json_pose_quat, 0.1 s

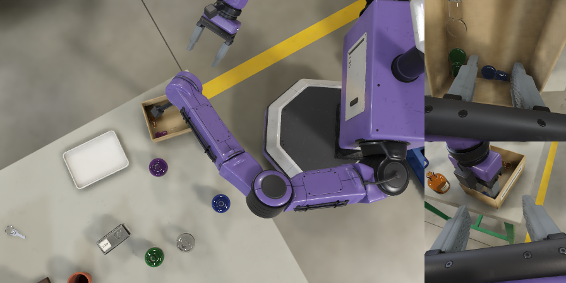R 528 -56 150, 41 71 -57, 87 -50 0, 72. L 566 69 20, 0 0 -100, 34 -94 0, 47. Camera 470 323 1265, 1 -12 -99, -100 -8 -1
{"right": {"position": [0.528, -0.056, 0.150], "rotation": [0.230, -0.767, -0.444, -0.401], "gripper": 0.072}, "left": {"position": [0.566, 0.069, 0.020], "rotation": [0.002, -0.985, -0.175, 0.000], "gripper": 0.047}}

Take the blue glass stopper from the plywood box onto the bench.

{"left": {"position": [0.566, 0.069, 0.016]}}
